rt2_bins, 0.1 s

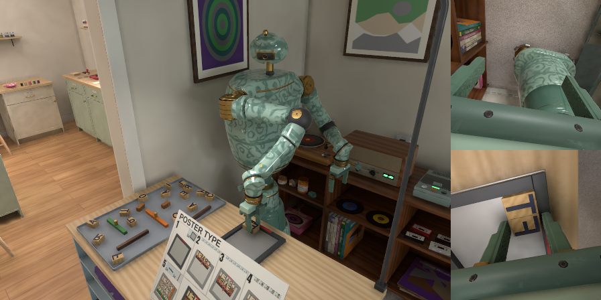R 314 -377 893, -1 1 -100, -7 100 1, 46. L 331 207 839, 0 0 -100, 0 -100 0, 110. Base. Camera 1048 -1099 1711, -70 57 -42, 64 76 -4

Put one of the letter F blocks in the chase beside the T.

0 128 128 128 128 128 128 130 128 128 128 128 128 128 0 128 128 128
